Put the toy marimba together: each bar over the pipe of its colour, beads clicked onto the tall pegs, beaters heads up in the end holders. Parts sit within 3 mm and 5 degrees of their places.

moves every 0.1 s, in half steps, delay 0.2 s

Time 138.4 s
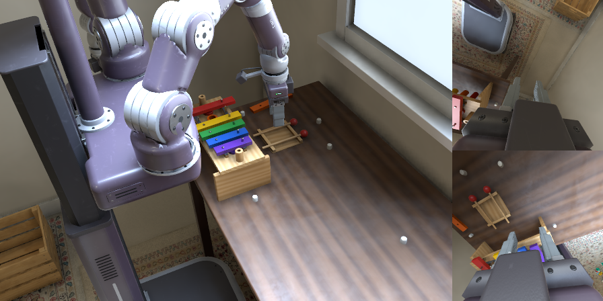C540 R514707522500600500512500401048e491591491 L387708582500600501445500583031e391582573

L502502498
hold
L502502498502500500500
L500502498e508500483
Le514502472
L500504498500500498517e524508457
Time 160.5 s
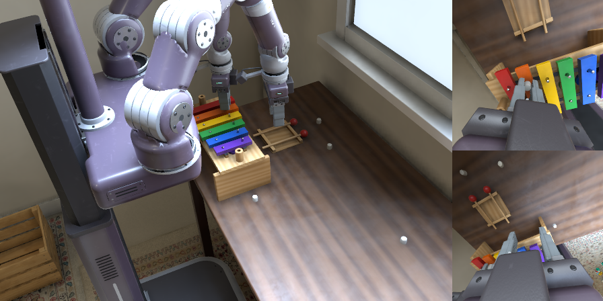C540 R514707522500600500512500401048e492591492 L478717558500600500485500401015e477591557

hold
hold
L500504500
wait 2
L500510500
L500516500
L500520500
L500522500
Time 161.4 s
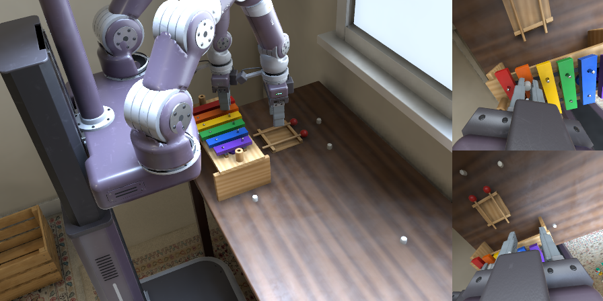C540 R514707522500600500512500401048e492591492 L478717558500600500485500401015e477591558

hold
hold
L498510500
L498504500
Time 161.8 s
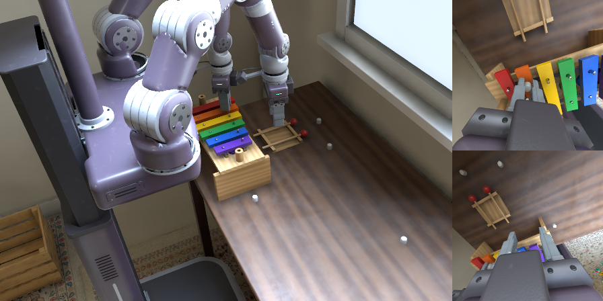C540 R514707522500600500512500401048e492591492 L478718558500600500485500401015e477592558

L498502500
hold
hold
L498500498502500500510
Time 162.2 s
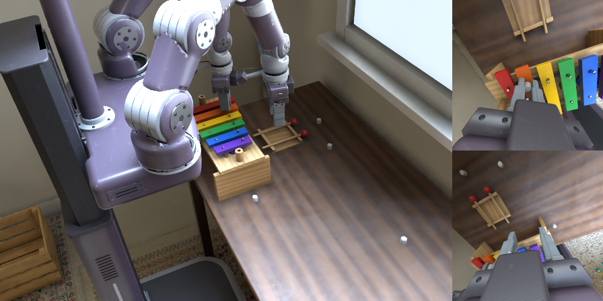C540 R514707522500600500512500401048e492591492 L478718558500600499485499401015e477591558

L500496498502500500508
L498482500
L496472497
L496478497
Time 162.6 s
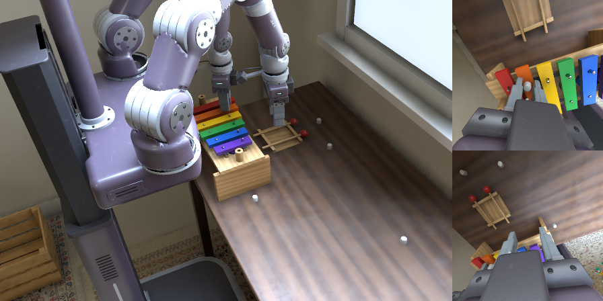C540 R514707522500600500512500401048e491591492 L478716558500600500485500401023e476590557

hold
hold
hold
L500502498500500500477
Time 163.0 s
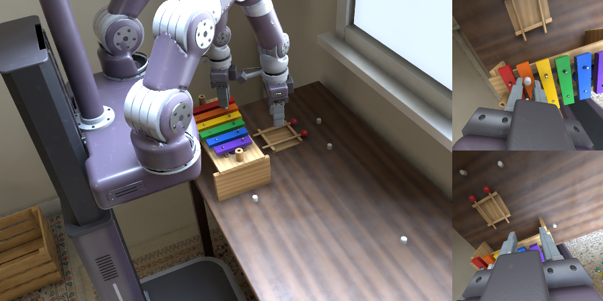C540 R514707522500600500512500401048e492591492 L477713558500600500485500401023e475587556

hold
L498502498
hold
L498506498
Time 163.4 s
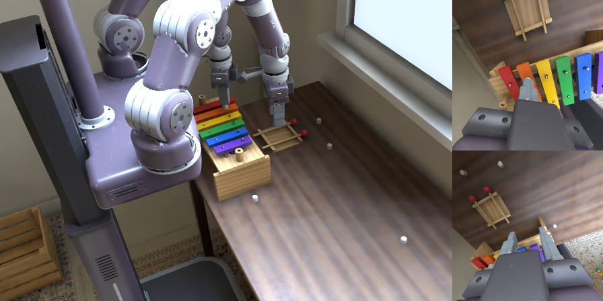C540 R514707522500600500512500401048e491591492 L477713558500600500485500401000e475587556

L500510498
L500510498
hold
hold
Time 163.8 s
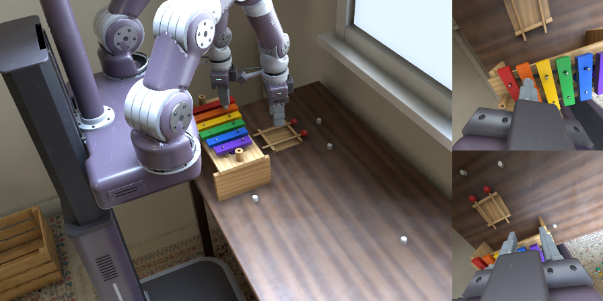C540 R514707522500600500512500401048e492591492 L477714558500600500485500401000e475588556

hold
L498514498
L498520498
L498526498
L498530500
hold
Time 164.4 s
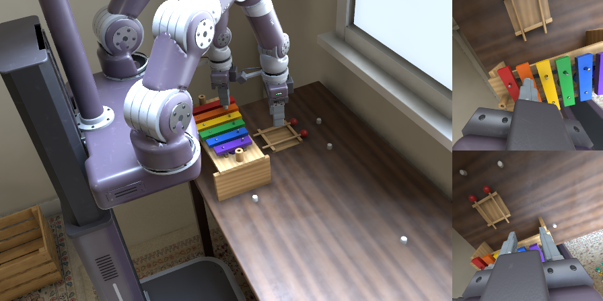C540 R513707522500600500512500401048e492591492 L477714558500600501485501401000e475588557

hold
L498518500
L498508500
L498506498
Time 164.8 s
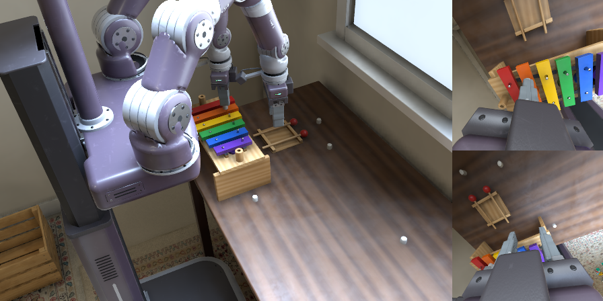C540 R513707522500600500512500401048e492591492 L477714558500600501485501401000e475588557

hold
hold
hold
L498496498500500500536
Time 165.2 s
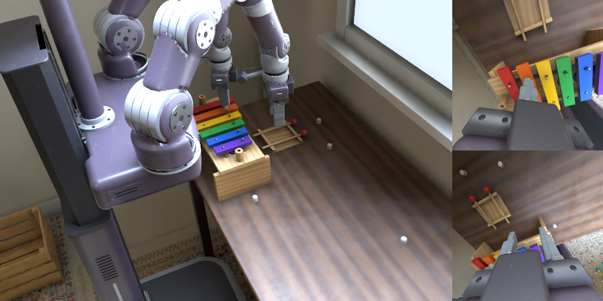C540 R514707522500600500512500401048e492591492 L477714558500600500485500401000e475588556

L498482500498502500500
L497464508499512496500
L493452519499522492500
L487460535497528492500
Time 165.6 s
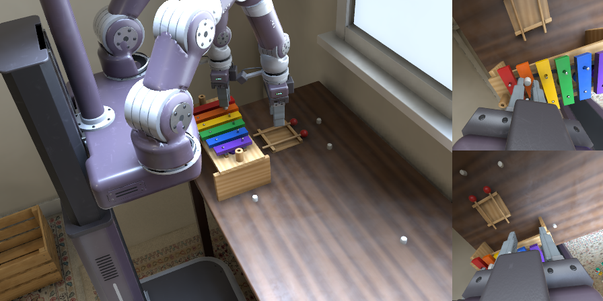C540 R514707522500600500512500401048e491591492 L477712558500600500484500401036e472584556

L481476550497530492500
L477494561495532491500
L475508567495536491500
L472524569495538491500
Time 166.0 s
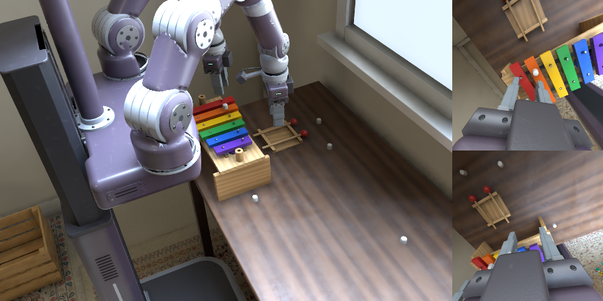C540 R514707522500600500512500401048e492591492 L475704567506600498464500407036e464578566

L475536565495538491500
L478550560495538491500
L481560552495540491500
L482570542493540491500
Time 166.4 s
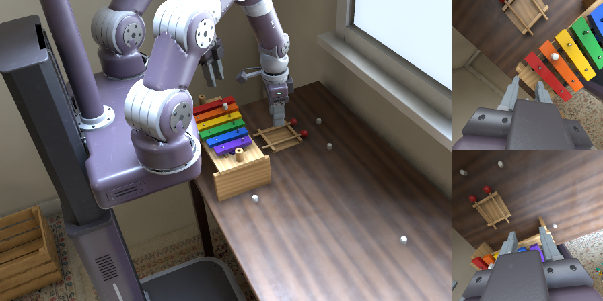C540 R514707522500600500512500401048e492591492 L470709582511599491441499420036e456586581

L485576534493538491500
L489580525493538493500
L492580517493538493500
L493574509493534493500
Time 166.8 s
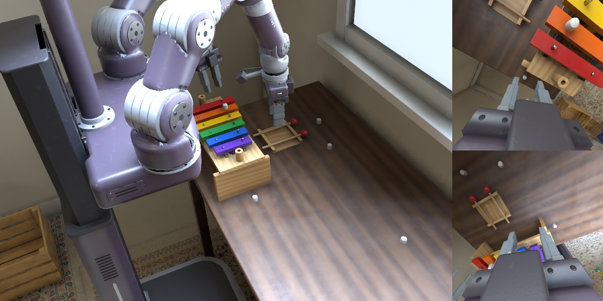C540 R514707522500600500512500401048e492591492 L466724591513597482421499439036e453602593

L495564503495528495500
L498546500496520497500
L500528500498514498500
L498516498
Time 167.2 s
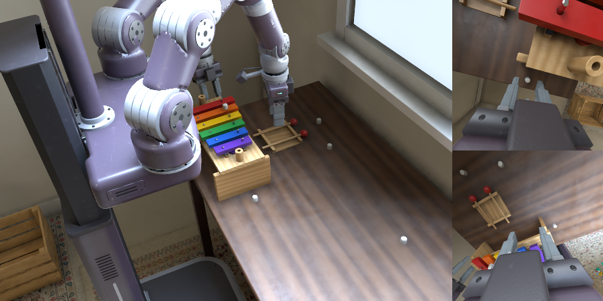C540 R514707522500600500512500401048e492591492 L465739593511596473409499459036e453616598

L498508498
hold
L500502498
hold
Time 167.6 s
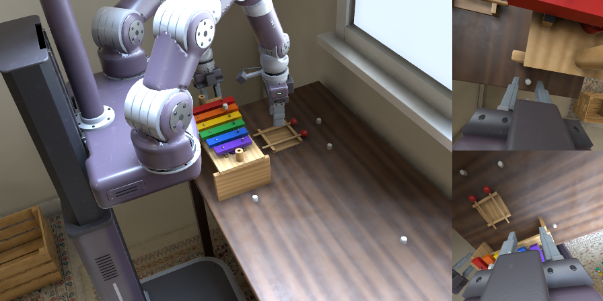C540 R514707522500600500512500401048e492591492 L465742593511595472407500463036e453619598

hold
L498500498500502500500
hold
L498504498
L497516495
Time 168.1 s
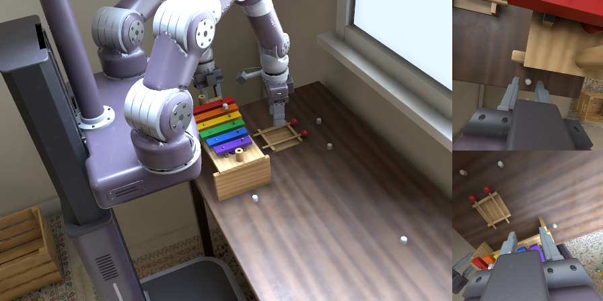C540 R514707522500600500512500401048e492591492 L465742593511595472407500464036e453619598

L495530495
L495540495
L495542493
L497534495
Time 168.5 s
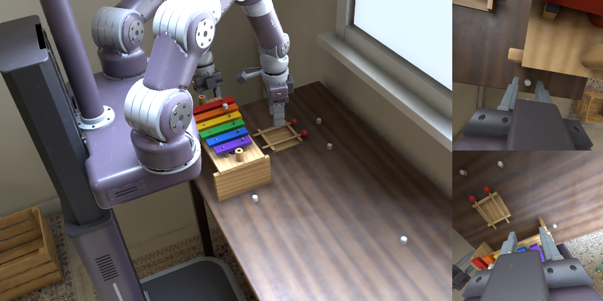C540 R514707522500600500512500401048e492591492 L464747593510595472407500464036e453624599

L498524498
L500514498
hold
L500502498
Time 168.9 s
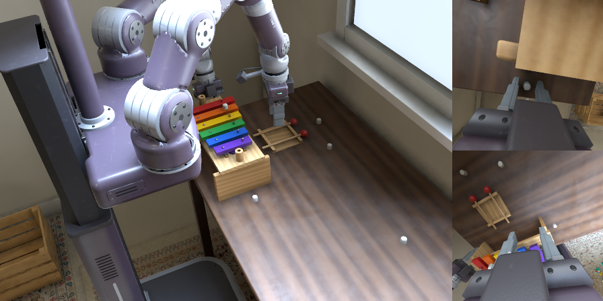C540 R514707522500600500512500401048e492591492 L464752592510595472407500464036e453629599

L498502498
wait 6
L498498498500500500464
hold
L500500498
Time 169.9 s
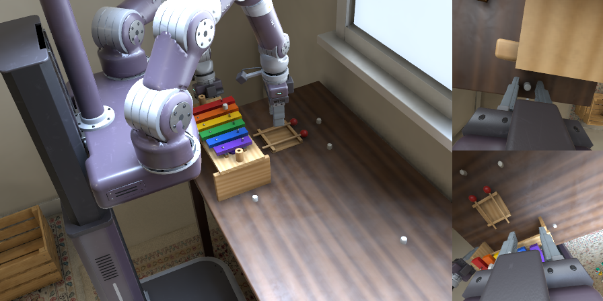C540 R514707522500600500512500401048e492591492 L464752592510595472407500464022e453629599

hold
L500498498
L498480498502496498500
L499460496502492498500
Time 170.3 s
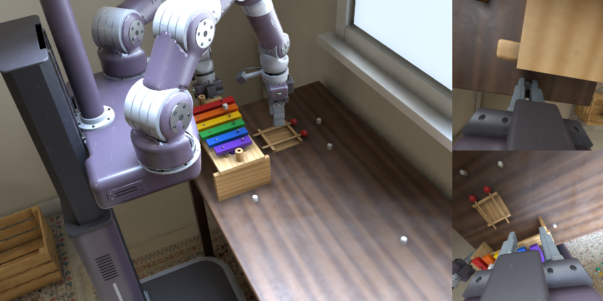C540 R514707522500600500512500401048e492591492 L464752592510595472407500464015e453629599

L501436496500484500500
L503420494498476502500
L503408492498468500500
L506404489500466500500
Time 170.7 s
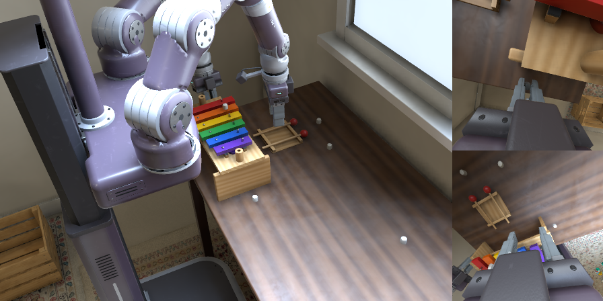C540 R514707522500600500512500401048e492591492 L464740592514596474411500454015e451616598

L506400483500464500500
L510402475498464500500
L515406466498464500500
L518414456498466502500
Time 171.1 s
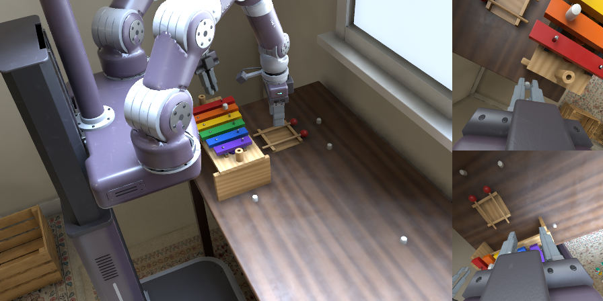C540 R514707522500600500512500401048e492591492 L466719590520596479426501433015e449596592

L525430439498466502500
L530450427498466500500
L533482424500468498500
L528508431500472498500
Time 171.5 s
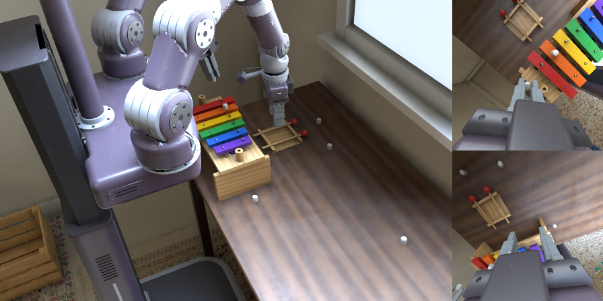C540 R514707522500600500512500401048e492591492 L471703579524596484445500416015e451580579

L517524452500480500500
L508528471500486500500
L504524486
L501518494
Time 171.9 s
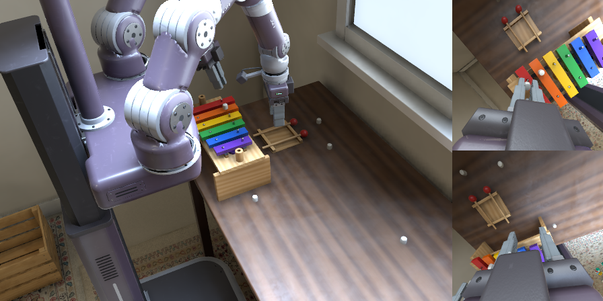C540 R514707522500600500512500401048e492591492 L475706568527596488459500409015e458583574

L498514498
L498512498
hold
hold
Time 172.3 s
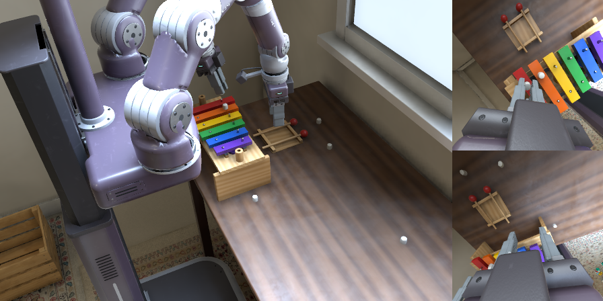C540 R514707522500600500512500401048e492591492 L475709568527595488460500408015e460586576

hold
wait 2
L496514497
L494526499
L496524499
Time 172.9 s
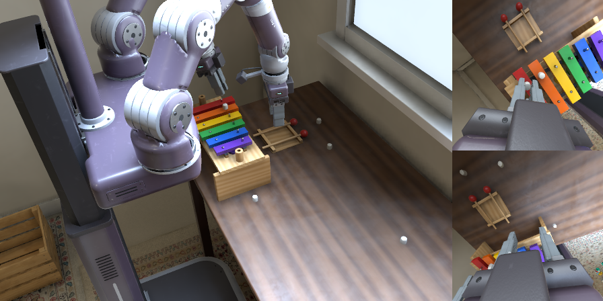C540 R514707522500600500512500401048e492591492 L475710568527595488460500409015e460587576

L498516498
L500512498
L498514498
L499514496
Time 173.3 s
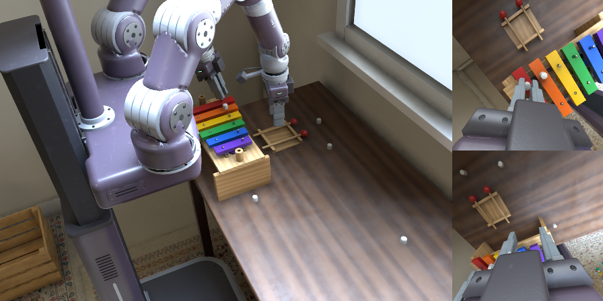C540 R514707522500600500512500401048e492591492 L475714568527595488460500408015e461591578

L498516498
L500508498
hold
hold
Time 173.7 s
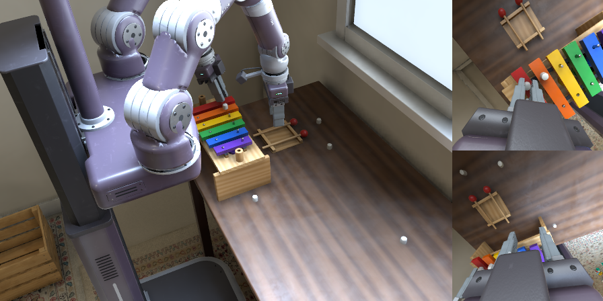C540 R514707522500600500512500401048e492591492 L475716568527595488460500408015e462593579

L500502498500500500510
L498500498502500502508
L498496500505500511500
L496492499509500519500
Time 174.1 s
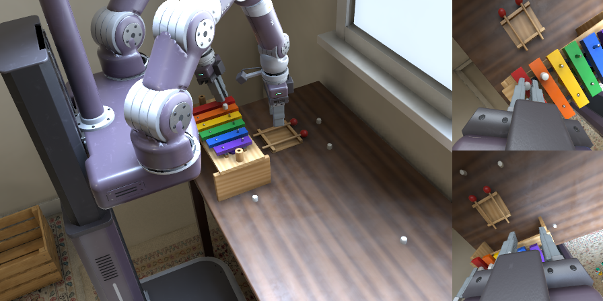C540 R514707522500600500512500401048e492591492 L475716568527596488460500408025e462592578

L496492497511500524500
L496492497511500526500
L494492499511500526500
L494492499511500524500
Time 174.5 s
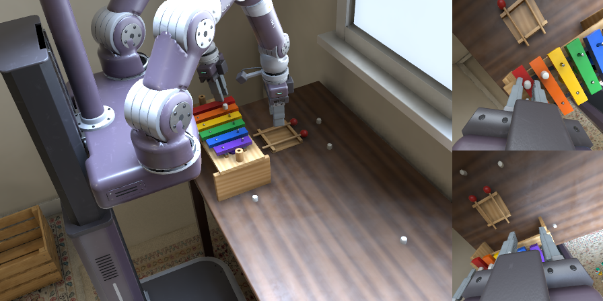C540 R514707522500600500512500401048e492591492 L475715568514599494460500408023e467588570

L495496495506500515500
hold
L498502498
hold
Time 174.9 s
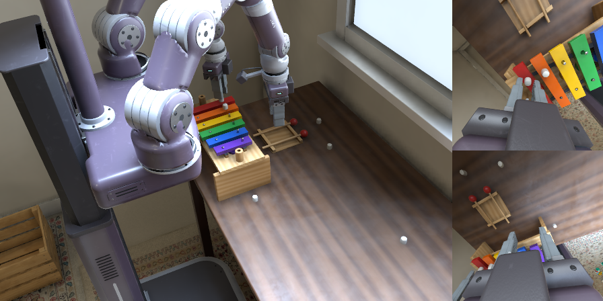C540 R514707522500600500512500401048e491591492 L474713568501600499460500408023e467587564

hold
hold
L498502498502500500477
hold
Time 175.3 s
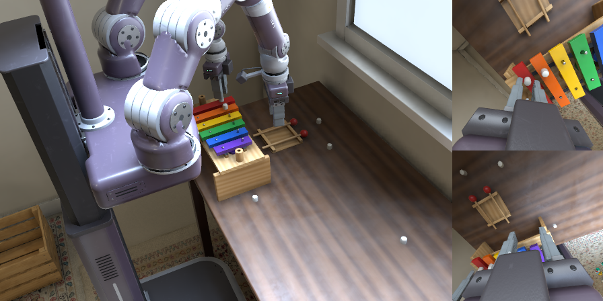C540 R514707522500600500512500401048e492591492 L474713568501600499460500408023e468587564

hold
hold
L500506498
L498510498
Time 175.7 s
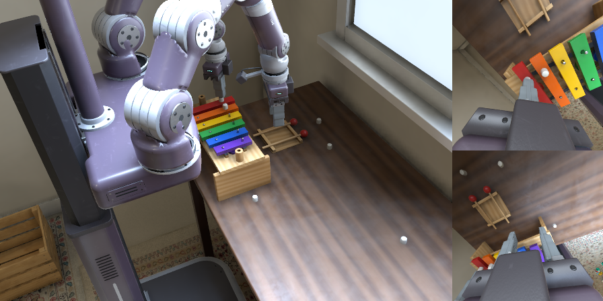C540 R514707522500600500512500401048e492591492 L474713568500600500460500408000e467587563

L498510498
L498506498500500500500
hold
hold
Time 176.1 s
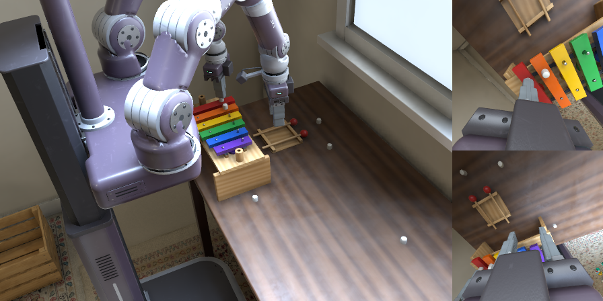C540 R514707522500600500512500401048e492591492 L474714568500600500460500408000e467588563

hold
L498512498
L498520498
L498524498
